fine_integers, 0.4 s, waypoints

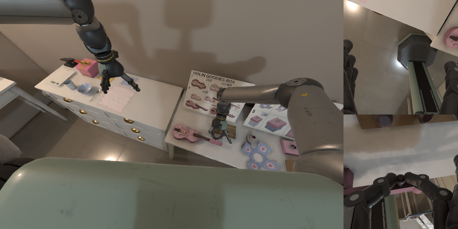R 402 -281 51, -51 -2 -86, -20 -97 14, 8, tips 0 -14 144, 23 80 145, 0 12 146, -23 88 140. L 494 263 394, 0 0 -100, 0 -100 0, 126, tips 0 76 145, 23 -74 147, 0 -74 147, -23 -74 147. Base. Camera 123 4 798, 51 3 -86, 6 -100 0
40243,-28077,5084,29287,-3508,-8073,816,0,-1388,14404,2303,7997,14461,0,1199,14567,-2303,8841,14046,49426,26345,39356,31412,3,-26,12610,0,7574,14486,2303,-7404,14655,0,-7404,14655,-2303,-7404,14655,0,0,0

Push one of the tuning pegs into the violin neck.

39491,-27892,5095,29291,-3506,-8070,0,0,-274,13930,2303,7969,14474,0,-352,13927,-2303,8890,14035,49430,26320,39359,31423,3,-25,12610,0,7574,14486,2303,-7404,14655,0,-7404,14655,-2303,-7404,14655,0,1,-2
